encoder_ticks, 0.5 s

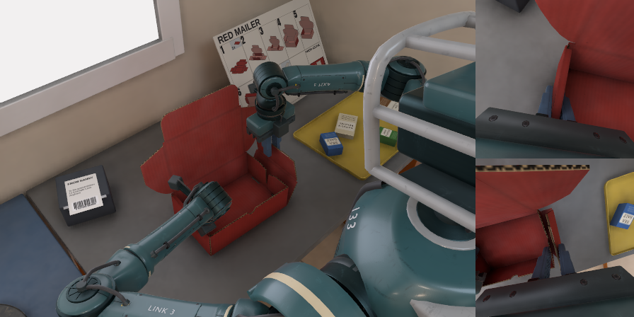R joints 90 28 -85 92 -93 100 -116, 481 -113 136, 1 -10 -100, 0 -100 10, 17. L joints 75 39 -94 113 44 -78 81, 490 137 22, 50 4 -87, 2 -100 -3, 11. Torso joints 297. Base. Camera -74 416 836, 57 -44 -69, -61 -79 -1
3073,2361,1084,3095,995,3187,726,17,2900,2497,984,3337,2548,1155,2968,11,297,0,0,2048

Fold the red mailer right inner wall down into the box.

3019,2637,1171,3228,1014,3045,571,57,2884,2492,965,3331,2508,1158,2987,9,296,0,0,2048
